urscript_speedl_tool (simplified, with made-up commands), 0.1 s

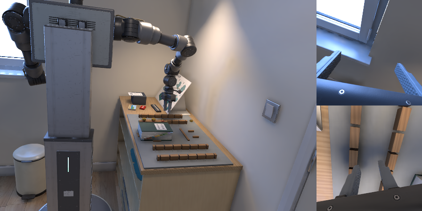R 132 568 1553, 4 100 -9, 57 -10 -82, 36. L -822 218 1650, -34 49 80, 91 -2 41, 110. Base. Camera 652, 4 33 94, 99 -12 0

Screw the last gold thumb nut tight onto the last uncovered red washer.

right: speedl(in_tool([0.231, 0.170, 0.050, 0.10, 0.09, -1.10]), a=5)
right: rq_move(171)
left: speedl(in_tool([0.000, 0.000, 0.000, 0.00, 0.00, 0.00]), a=5)
left: rq_move(0)
set_base([0.000, 0.000, 0.00])
